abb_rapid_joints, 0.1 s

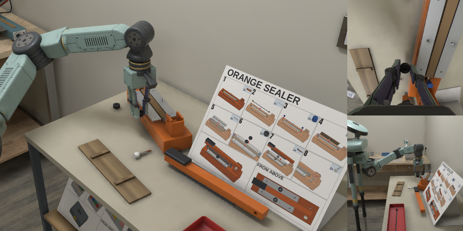R joints -35 110 73 96 67 104 38, 684 -146 936, -1 -1 -100, 96 -27 0, 22. Torso joints 531. Base. Camera -86 -970 1630, 63 56 -53, 68 -73 3
MoveAbsJ [-34.6,110.1,73.1,95.8,67.1,103.5,38.4], vmax, fine, tool0;
g_MoveTo 22.2;
Set_torso [531.1];
Set_base [0.0,0.0,0.0];

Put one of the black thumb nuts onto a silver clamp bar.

MoveAbsJ [-31.4,112.0,75.5,85.2,68.4,105.1,37.7], vmax, fine, tool0;
g_MoveTo 16.0;
